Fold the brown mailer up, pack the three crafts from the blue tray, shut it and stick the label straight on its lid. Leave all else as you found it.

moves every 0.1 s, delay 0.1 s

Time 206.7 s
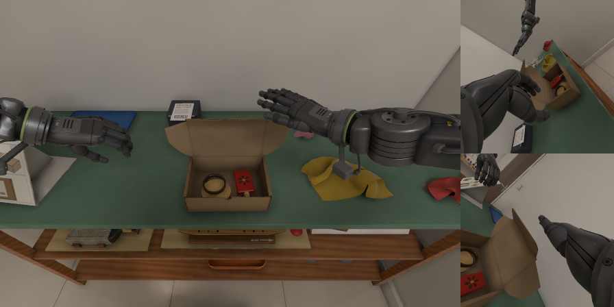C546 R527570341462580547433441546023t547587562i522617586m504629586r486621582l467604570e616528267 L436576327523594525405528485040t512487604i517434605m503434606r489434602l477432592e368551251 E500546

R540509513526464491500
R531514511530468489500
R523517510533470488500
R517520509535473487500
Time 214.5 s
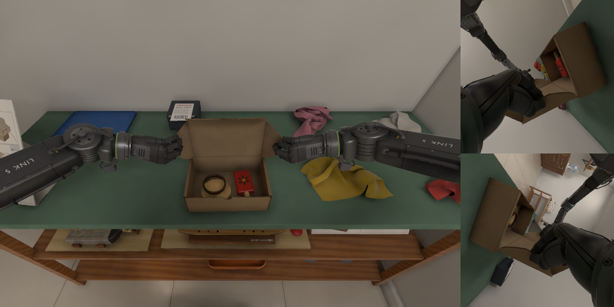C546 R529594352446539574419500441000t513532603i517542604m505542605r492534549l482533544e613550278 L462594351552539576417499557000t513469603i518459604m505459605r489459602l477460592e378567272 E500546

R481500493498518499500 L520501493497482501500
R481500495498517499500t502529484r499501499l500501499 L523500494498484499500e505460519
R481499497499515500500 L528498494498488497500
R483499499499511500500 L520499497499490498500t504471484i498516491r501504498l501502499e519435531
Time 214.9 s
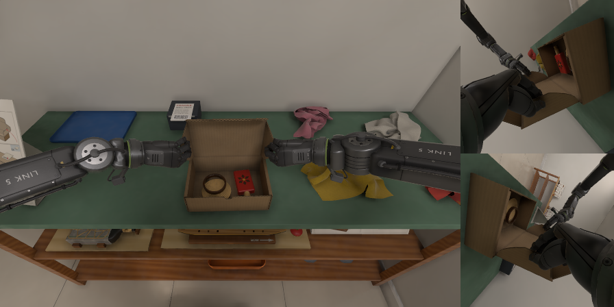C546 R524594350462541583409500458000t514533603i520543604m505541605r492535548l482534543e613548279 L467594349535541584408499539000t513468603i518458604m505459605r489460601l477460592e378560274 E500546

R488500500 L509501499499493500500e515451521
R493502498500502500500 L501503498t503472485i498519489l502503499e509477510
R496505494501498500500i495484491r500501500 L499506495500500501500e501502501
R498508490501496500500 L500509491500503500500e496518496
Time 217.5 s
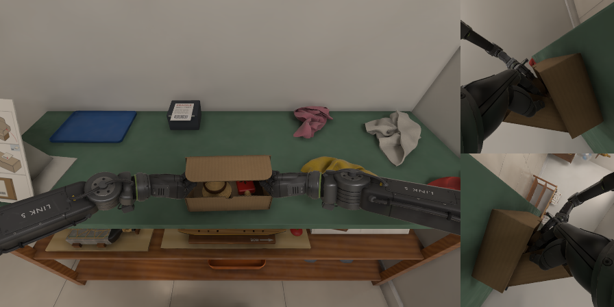C546 R521609339453534581414500449000t513532603i520544605m505541604r491536547l482535543e615565273 L470609338545534583412499548000t512468603i517456605m505459605r490460601l478459591e377575266 E500546

Ri499501500 Lt508472485i499520488r500501500
R500502499t500499500i499502500m501502500
R500502496t500499500i500502500m500502500
R501502491t500497500i500505500m500505500r500500501
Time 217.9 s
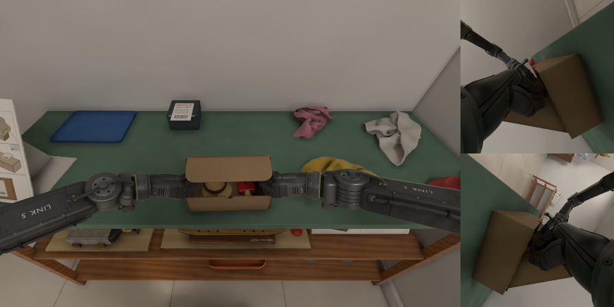C546 R520610338452535581414500449002t512529604i519546605m505543605r491536547l482535543e615564273 L470609338545535582412499548000t512468603i517457605m505459605r490460601l478459591e378575266 E500546

R501501485t500490500i500510500m500514500r500498502l501498502
R502500481t501483500i500515500m500518500r500497503l500498505
R503499479t501477499i501518500m500521500r500499504l500499503
R506499481t501478499i501519500m500519500r500500503l500500502
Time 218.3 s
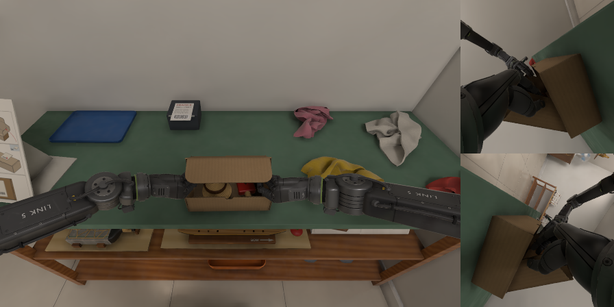C546 R521610335452535580414500449023t512519604i519555605m505555605r492534549l482533545e616564271 L470609338545535582412499548000t513468603i517457604m505459605r490460601l477459591e378575266 E500546

R513499485t500484500i501518500m500518501r500500502l501500501
R521498491t500494501r500500502
R530489496l500500501
R537478498499500500500r500500502l500500501
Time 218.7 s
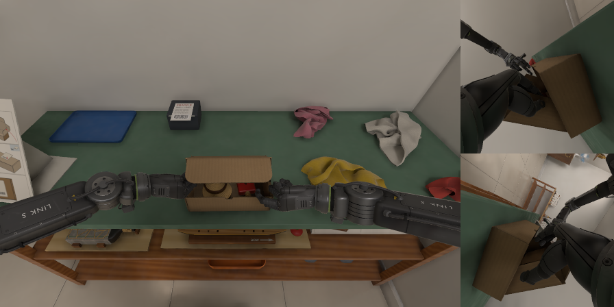C546 R524610330452535580414500449067t513498604i520577605m505577606r492534552l482533547e619563265 L470609338545535582412499548000t513468603i517457604m505459605r490460601l477459591e378575266 E500546

R537464500490502504500l500500501
R533454502478505509500r500500502l500500501
R523451503468508514500l500500501
R514453504462509516500l500500501
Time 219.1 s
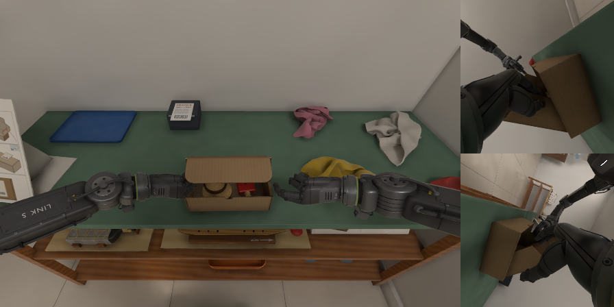C546 R535601329452541578413492451068t513499605i520579605m505579606r492534554l482533548e623556257 L470609338545535582412499548000t513468603i517457604m505459605r490460601l477459591e378575266 E500546

R507457504459510517500l501500501
R504459505458510518500
R500460505458512517500
R496461505458513516500 Lt507473486i499521488m499506497r500502499l501503499
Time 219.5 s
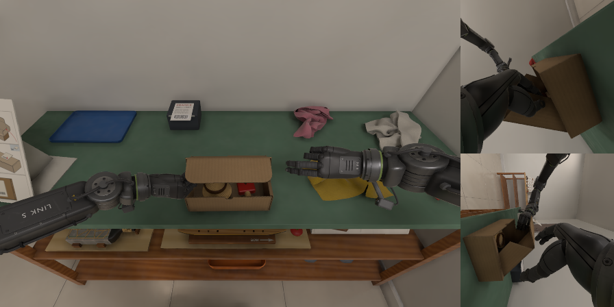C546 R539587330450562561414459471068t513499605i520579605m505579606r492534555l482533549e624551255 L470609338545535582412499548000t513468603i517457604m505459605r490460601l477459591e378575266 E500546

R484465506459516512500
R469470508461520508500e491468523
R450478509466523500500 Lm500504498
R435485508472525492500
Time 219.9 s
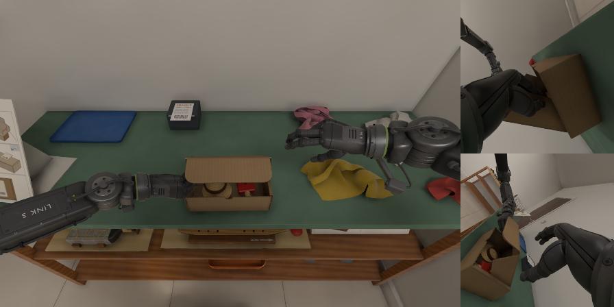C546 R535577332448577537419442508068t513499605i520579605m505579606r492534555l482533550e622546259 L470609338545535582412499548000t513468603i517457605m503459605r489460601l477459591e377575266 E500546

R433491508478524487500
R444495507485521486500e418387539
R457498507489518487500e420414526
R465501506491516488500
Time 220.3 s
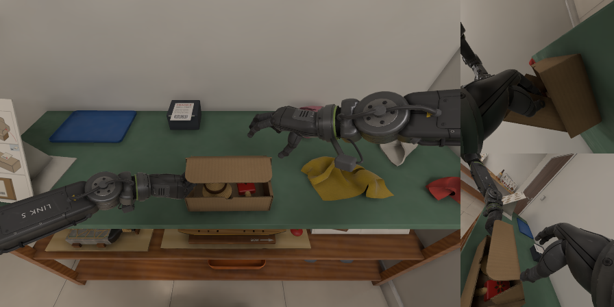C546 R515573334463590523421457543068t513499605i520579605m505579606r492534555l482533550e605514275 L471609338545535582412499548000t513468603i517457605m503459605r489460601l477459591e378574266 E500546

R467503505491514489500
R468507505492512490500
R470516504493510492500
R477522503494508494500
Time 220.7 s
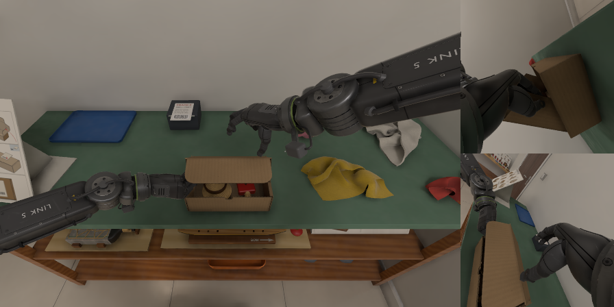C546 R504574336478596518425472559068t513499605i520579605m505579606r492534555l482533550e582496280 L470609338545535582412499548000t513468603i517457605m503459605r489460601l477459591e378574266 E500546

R486518501
R494510500
hold
hold
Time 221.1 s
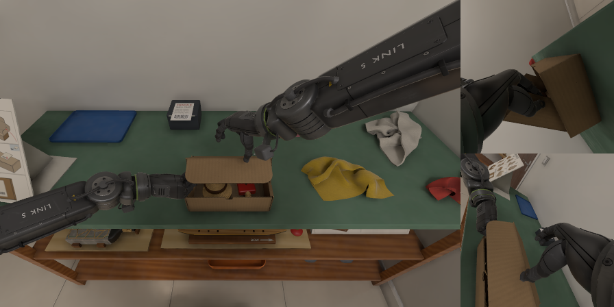C546 R498580337484598514428479566068t513499605i520579605m505579606r492534555l482533550e570494284 L471609338545535582412499548000t513468603i517457604m503459605r489460601l477459592e378574266 E500546

hold
R501506498500501500500 Lt507474487m500503499l501504498
R501512497500502500500
R501514497
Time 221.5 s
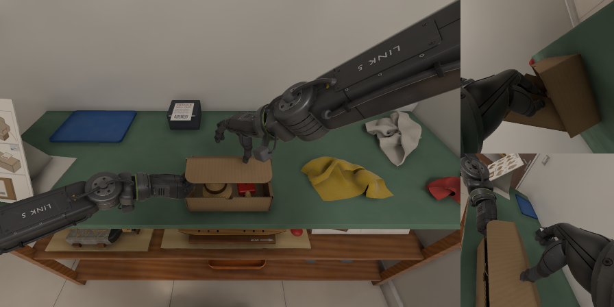C546 R498581337484598514428479566068t513499605i520579605m505579606r492534555l482533550e570494284 L471609338545535582412499548000t513468603i517457604m503459605r489460601l477459591e378574266 E500546

R500513498
R500510499
R500507499 Li498522487
R501504499
